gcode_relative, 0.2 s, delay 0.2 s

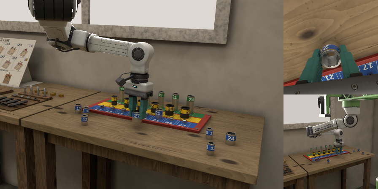R 637 -107 43, -1 1 -100, 19 98 0, 36. Base. Camera -248 -522 356, 88 40 -24, 42 -91 4

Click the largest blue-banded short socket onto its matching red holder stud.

G91 G1 X29.3 Y-34.9 Z3.7 A0.0 B0.1 C1.7 S0.4
